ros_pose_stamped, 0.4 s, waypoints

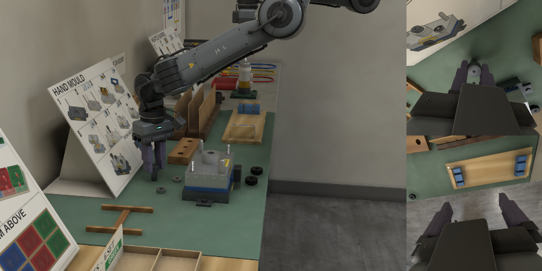R 250 -200 283, 0 0 -100, 0 -100 0, 94. L 451 245 43, 0 -1 -100, -65 -76 0, 27. Base. Camera 148 1473 536, 13 -94 -31, -99 -14 1
right_pose: {position: {x: 0.2498, y: -0.1996, z: 0.2835}, orientation: {x: -1.000, y: 0.000, z: 0.000, w: 0.000}}
right_gripper: {position: 0.0940}
left_pose: {position: {x: 0.4512, y: 0.2452, z: 0.0432}, orientation: {x: 0.937, y: -0.349, z: 0.001, w: 0.002}}
left_gripper: {position: 0.0268}
base: {forward: 0.0000, left: 0.0000, turn_left: 0.000}

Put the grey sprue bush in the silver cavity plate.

right_pose: {position: {x: 0.2499, y: -0.1993, z: 0.2839}, orientation: {x: -1.000, y: 0.000, z: 0.000, w: 0.000}}
left_pose: {position: {x: 0.4155, y: 0.2483, z: 0.0967}, orientation: {x: 0.937, y: -0.349, z: 0.002, w: 0.002}}
left_gripper: {position: 0.0000}
base: {forward: -0.0006, left: 0.0007, turn_left: -0.001}
